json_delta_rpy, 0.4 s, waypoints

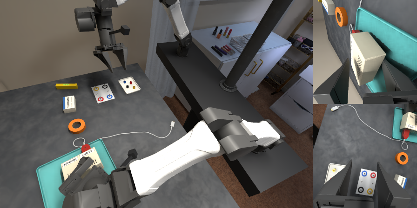R 467 -116 187, -3 53 -85, 96 25 12, 53. L 634 167 46, 45 -65 -61, -37 49 -79, 67. Camera 569 392 601, -33 -56 -76, -92 37 13

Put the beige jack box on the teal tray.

{"right": {"position": {"x": 0.1, "y": 0.1, "z": -0.1}}, "left": {"position": {"x": 10.5, "y": -4.0, "z": 1.7}, "rotation": {"roll": 8.4, "pitch": 4.7, "yaw": 0.4}, "grip": 0.97}}
